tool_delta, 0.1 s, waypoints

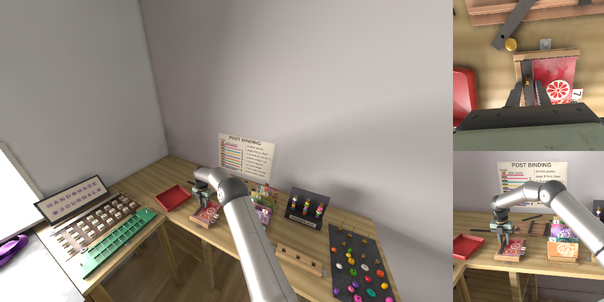R -137 695 660, 0 100 0, 88 0 -47, 29. Base. Camera 736, 0 46 89, 100 0 0

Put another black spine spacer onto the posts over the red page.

R496513470500500501500 B500500500
